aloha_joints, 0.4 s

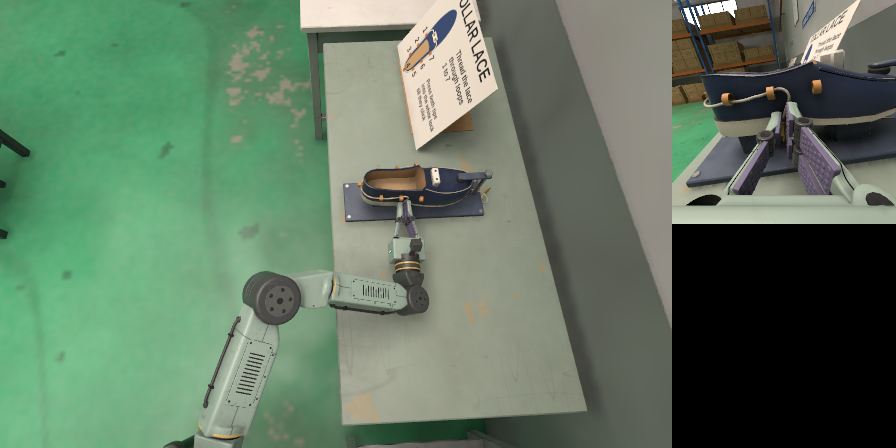R joints -30 104 124 89 -19 -92 66, 955 104 81, 74 68 0, 67 -73 -15, 5. Torso joints 604. Base. Camera 532 -35 1024, 27 24 -93, 67 -74 0
[-0.520, 1.811, 2.170, 1.546, -0.327, -1.597, 1.151, 0.04, 0.604, 0.000, 0.000, 0.000]

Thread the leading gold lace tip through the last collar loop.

[-0.518, 1.812, 2.168, 1.555, -0.327, -1.613, 1.151, 0.00, 0.604, 0.000, 0.000, 0.000]
